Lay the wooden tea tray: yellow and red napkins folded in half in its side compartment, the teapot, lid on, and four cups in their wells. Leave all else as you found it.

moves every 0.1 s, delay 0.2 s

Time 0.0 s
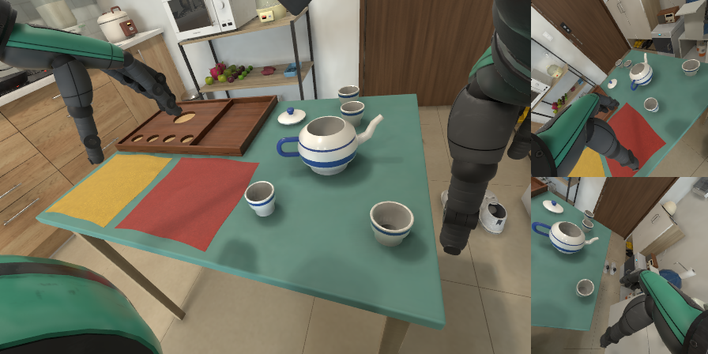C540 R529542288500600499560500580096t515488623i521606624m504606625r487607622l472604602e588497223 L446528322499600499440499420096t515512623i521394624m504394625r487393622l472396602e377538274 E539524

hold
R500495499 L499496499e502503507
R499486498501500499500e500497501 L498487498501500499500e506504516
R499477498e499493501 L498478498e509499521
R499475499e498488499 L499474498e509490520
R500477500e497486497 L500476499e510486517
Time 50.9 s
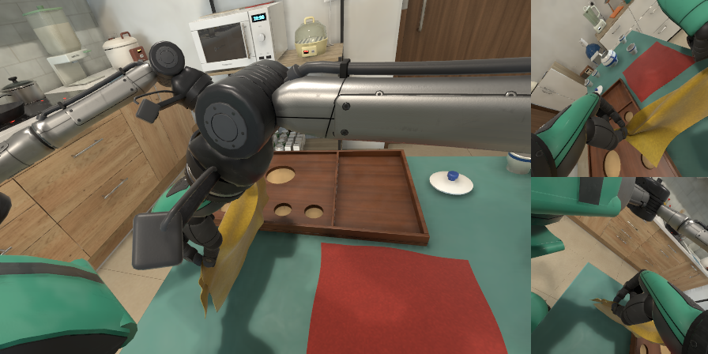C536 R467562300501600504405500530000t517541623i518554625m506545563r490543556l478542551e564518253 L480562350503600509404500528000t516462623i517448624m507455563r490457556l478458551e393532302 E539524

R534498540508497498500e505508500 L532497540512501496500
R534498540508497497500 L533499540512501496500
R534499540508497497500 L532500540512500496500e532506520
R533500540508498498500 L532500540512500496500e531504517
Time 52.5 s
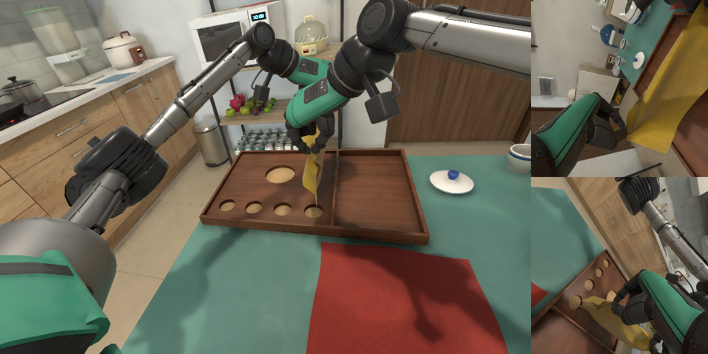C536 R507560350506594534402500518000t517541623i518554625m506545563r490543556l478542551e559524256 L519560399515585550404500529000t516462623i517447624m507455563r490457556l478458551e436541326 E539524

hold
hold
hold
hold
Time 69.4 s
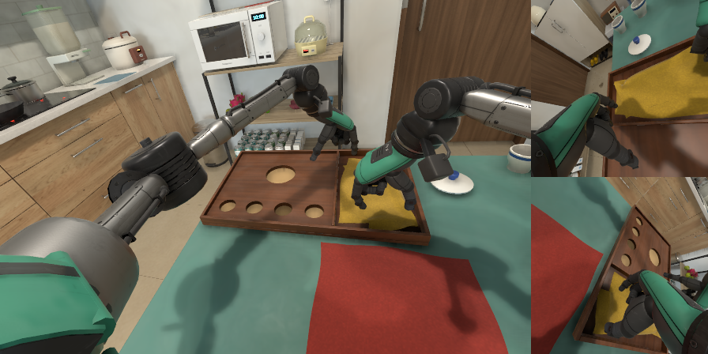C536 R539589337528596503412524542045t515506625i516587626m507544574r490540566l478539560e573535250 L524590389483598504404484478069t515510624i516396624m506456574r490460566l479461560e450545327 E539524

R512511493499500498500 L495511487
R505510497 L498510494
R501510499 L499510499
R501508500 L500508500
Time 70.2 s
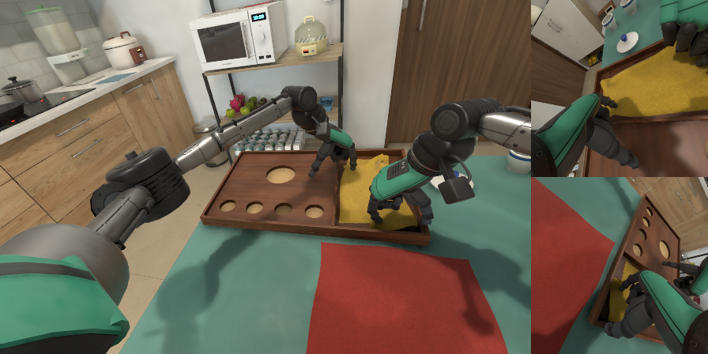C536 R545596334530595501413527541044t515506625i515586626m507544574r490540566l478539560e578538247 L522597383482598504404484478069t515510624i516396624m506456574r490460566l479461560e442550326 E539524

Ri500502499 L500500500
L500501500
Ri499502499 L500502500
L500502500
L500502500
hold
Ri500502501
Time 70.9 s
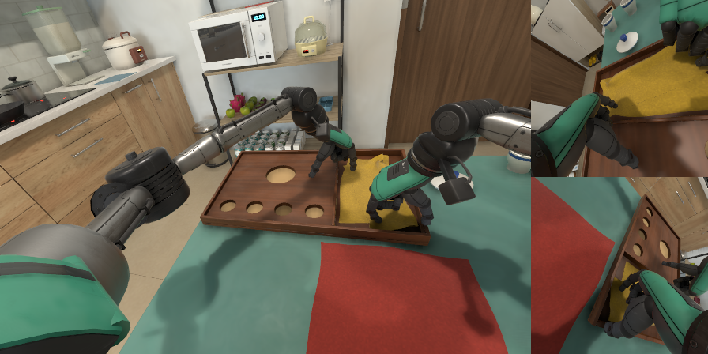C536 R545597334530595501413527541045t515506625i515587625m507544574r490540566l478539560e578538247 L522597383483598504404484478069t515510624i515396624m506456574r490460566l479461560e442550326 E539524

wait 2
R498502503 L501502502
R494503506e492497505 L502502505
R491503507i500503500 L502502506i500501500
R491502508 L502502507i500502500
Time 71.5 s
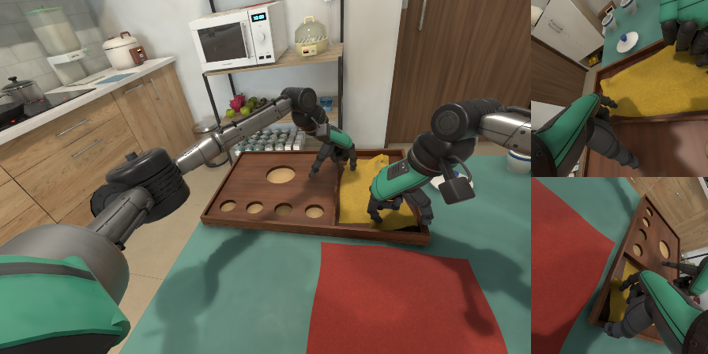C536 R545597335530595501413527541044t515506625i515586626m507544574r490540566l478539560e577538248 L522598384483598504404484478069t515510624i515396624m506456574r490460566l479461560e442550326 E539524

R491502508i500506500 L502502507i500503501
R490502508i500507499 L502502507i499504501
R490502508 L502502507i499505501
R491502508i501507499 L502503507i499505501
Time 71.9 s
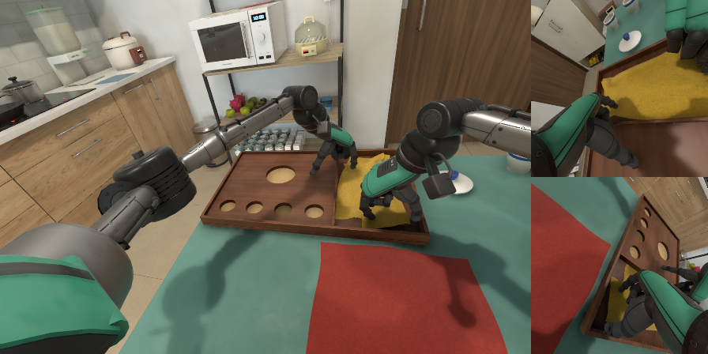C536 R541597338530595501413527541043t515506625i515584626m507544574r490540566l478539560e573538251 L523598386483599504404484478068t515510624i516398624m506456574r490460566l479461560e445550327 E539524

R491502508i501507500 L502503507i500504501
R491502508 L502503507i500504501
R490502508 L502502507i500504501
R491501508 L501501507i500503501
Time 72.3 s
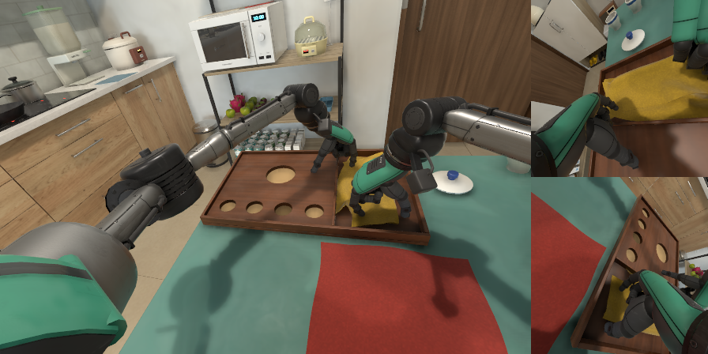C536 R538597341530595501413527541044t515506625i515587625m507544574r490540566l478539560e568538253 L524597389484599504404485478066t515510624i515403625m506456574r490460566l479461560e448550327 E539524

R494492505i500505499 L501493505i500503501
R497482502 L500483503
R499476501i500499500 L500476501i500497500e500487501
R499478499i500496501 L500477499i500491498
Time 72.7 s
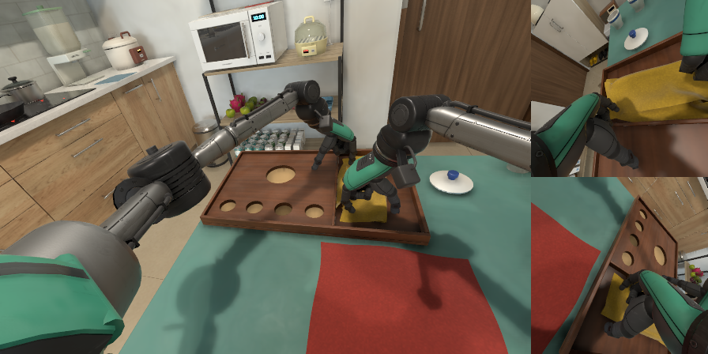C536 R534595343530595501413527541046t515506625i516591625m507544574r490540566l478539560e563538255 L525596390483598504404484478064t515510624i515407627m506456574r490460566l479461560e451549327 E539524

R499486499i500495501 L500485499i500490498
hold
hold
hold
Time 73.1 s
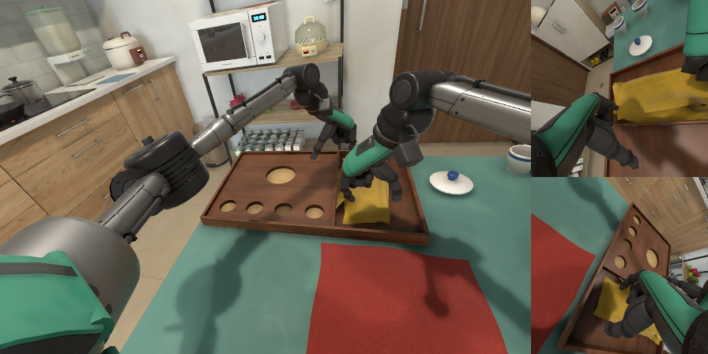C536 R534587343531595501413528541045t515506625i516589626m507544574r490540566l478539560e563534255 L525588391483598504404484478067t515510624i515400626m506456574r490460566l479461560e451545327 E539524

Li500499500
hold
hold
R509504500
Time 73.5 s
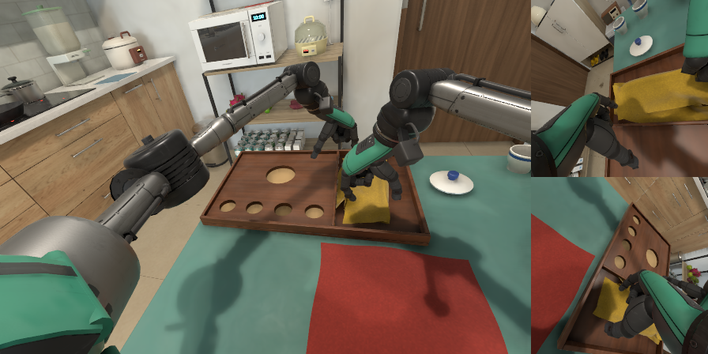C536 R534587343531595501413528541045t515506625i516587626m507544574r490540566l478539560e563534255 L525588391483598504404484478069t515510624i515396624m506456574r490460566l479461560e451545327 E539524

R519508500
R526511500
R527512500
R520513500
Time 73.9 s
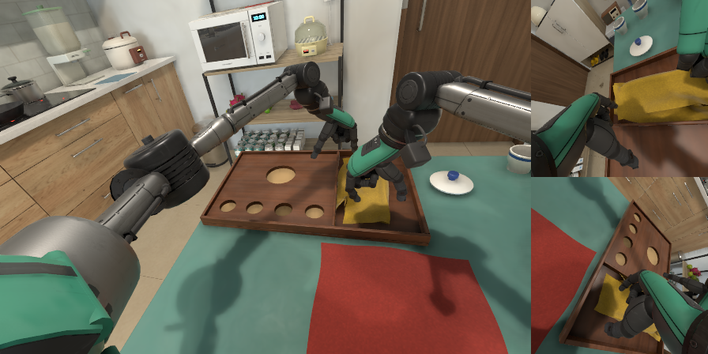C536 R538589343531595501413528541045t515506625i516587626m507544574r490540566l478539560e564535255 L525588391483598504404484478069t515510624i515397624m506456574r490460566l479461560e451545327 E539524

R510513500
R504511500
R501510499e500501500
R500506499
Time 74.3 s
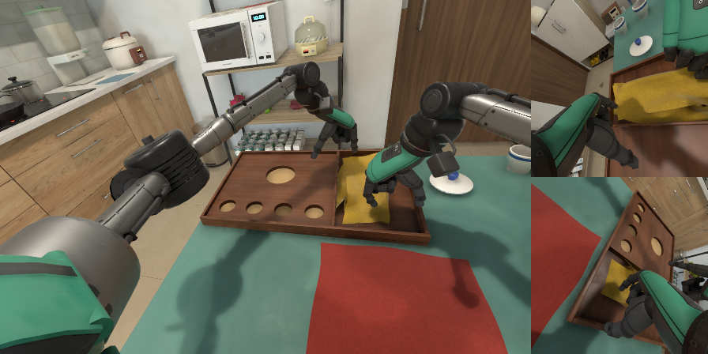C536 R546594344530595501413527541045t515506625i516587626m507544574r490540566l478539560e566538254 L525588391483598504404484478069t515510624i515397624m506456574r490460566l479461560e451545327 E539524

hold
hold
Ri500501500 L500500500
R501502500
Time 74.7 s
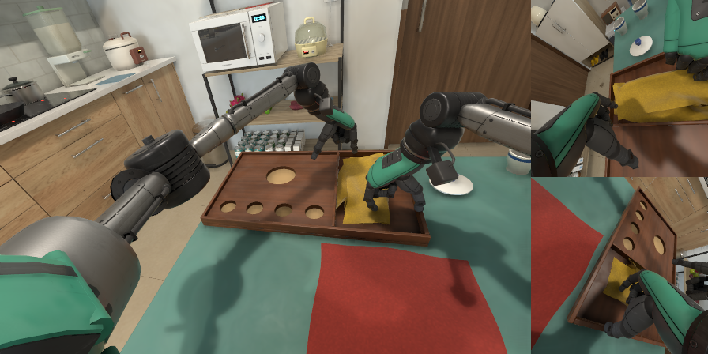C536 R546597344530595502413527541044t515506625i515587626m507544574r490540566l478539560e566539254 L525589391483598504404484478069t515510624i515397624m506456574r490460566l479461560e452545327 E539524

R505502498
R508502497
R511502496
R511502495i500499500
R512502495
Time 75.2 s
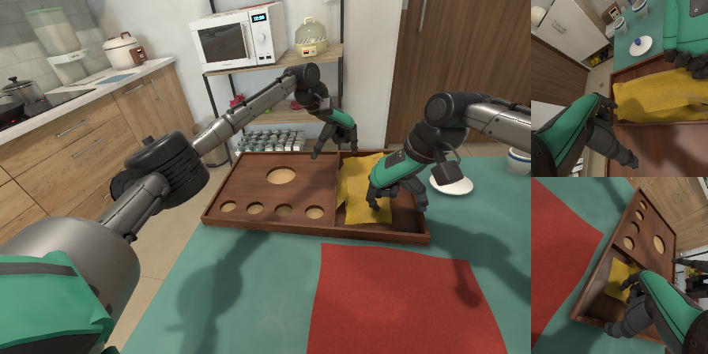C536 R548597343530595502413527541045t515506625i515589625m507544574r490540566l478539560e567539253 L525588391483598504404484478069t515510624i515397624m506456574r490460566l479461560e451545327 E539524

R511502495
R512502495i501498500
R511502495
R511502495
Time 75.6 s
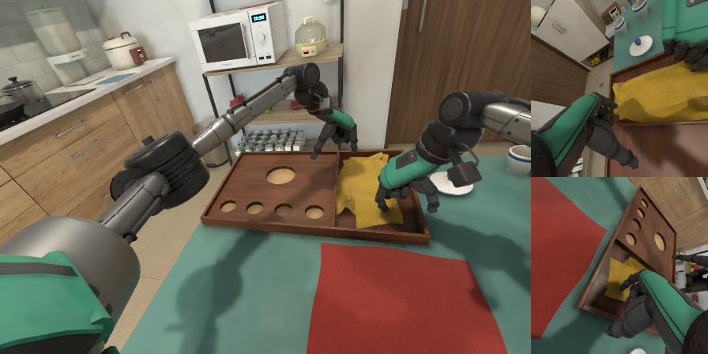C536 R552597342530595502413527541045t515506625i514588625m507544574r490540566l478539560e571539251 L525588391483598504404484478069t515510624i515397624m506456574r490460566l479461560e451545327 E539524

R511501495
R509494496i501499500
R506487497
R502481499
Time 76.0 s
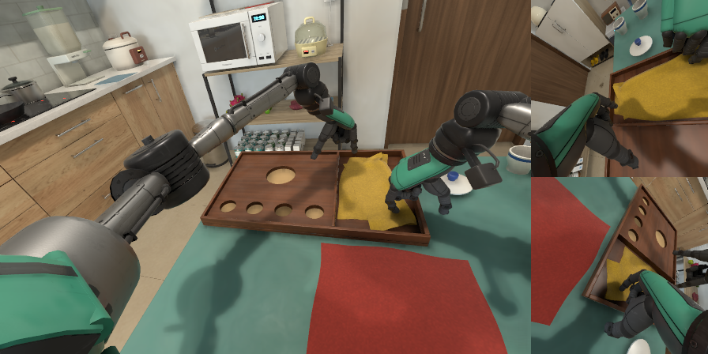C536 R556597340530595502413527541045t515506625i515587625m507544574r490540566l478539560e574539250 L525588391483598504404484478069t515510624i515397624m506456574r490460566l479461560e451545327 E539524

R500481500i500501500
R499487500
hold
hold
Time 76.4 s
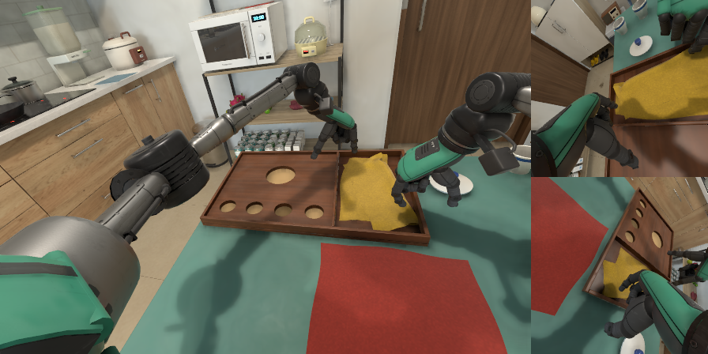C536 R558590339531595501413527541044t515506625i516586625m507544574r490540566l478539560e575536249 L525588391483598504404484478069t515510624i515397624m506456574r490460566l479461560e451545327 E539524

hold
R493499495
R485499489e511495493
R479500485
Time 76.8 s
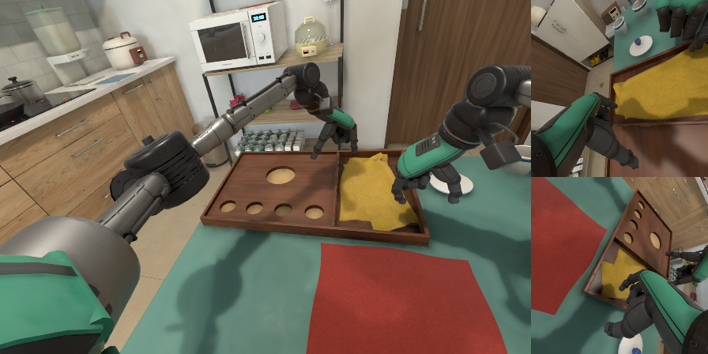C536 R557589339531595501413527541045t515506625i516587625m507544574r490540566l478539560e575536249 L525589391483598504404484478069t515510624i515397624m506456574r490460566l479461560e451545327 E539524

R477501483
R479506485
R483510489
R490514494
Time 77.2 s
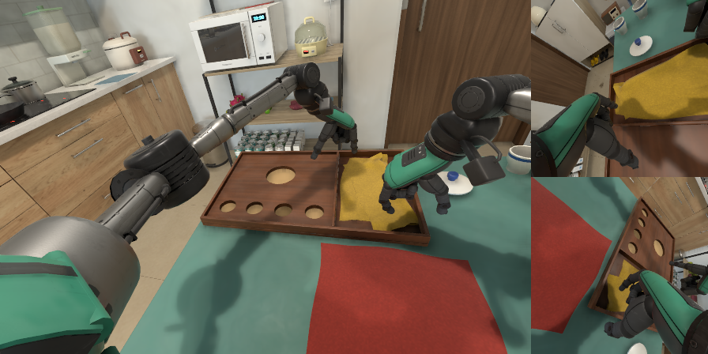C536 R549590333531595501413528541045t515506625i516587625m507544574r490540566l478539560e580534246 L525588391483598504404484478069t515510624i515397624m506456574r490460566l479461560e451545327 E539524

R497515498
R500513499
R500510499
hold
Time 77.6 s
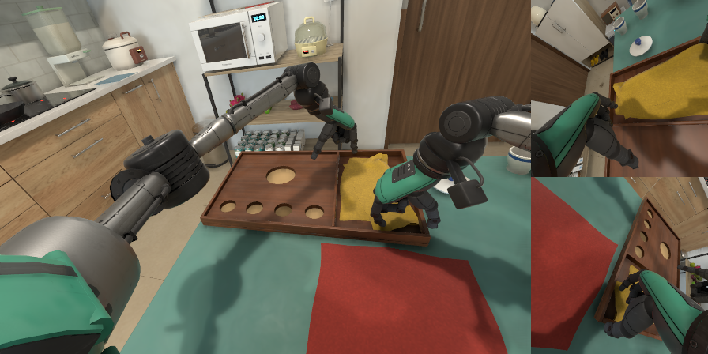C536 R546596331531595501413528541045t515506625i516587625m507544574r490540566l478539560e581537245 L525588391483598504404484478069t515510624i515397624m506456574r490460566l479461560e451545327 E539524

hold
R501502500
hold
R500502500i500501501
R496502502
R492502503
